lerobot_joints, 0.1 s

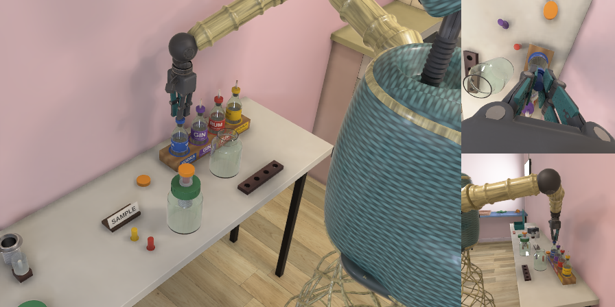R joints 106 35 57 101 100 65 -18, 752 -133 210, 1 1 -100, 98 -21 1, 13. Torso joints 801. Base. Camera -40 1032 1197, 35 -69 -63, -85 -51 8
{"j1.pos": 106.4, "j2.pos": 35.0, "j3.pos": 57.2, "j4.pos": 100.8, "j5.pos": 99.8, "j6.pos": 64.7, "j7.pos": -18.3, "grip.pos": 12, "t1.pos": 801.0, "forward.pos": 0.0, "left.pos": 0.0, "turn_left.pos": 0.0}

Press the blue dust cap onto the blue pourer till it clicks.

{"j1.pos": 105.0, "j2.pos": 34.7, "j3.pos": 56.5, "j4.pos": 100.4, "j5.pos": 99.0, "j6.pos": 63.5, "j7.pos": -18.2, "grip.pos": 0, "t1.pos": 799.6, "forward.pos": 0.0, "left.pos": 0.0, "turn_left.pos": 0.0}
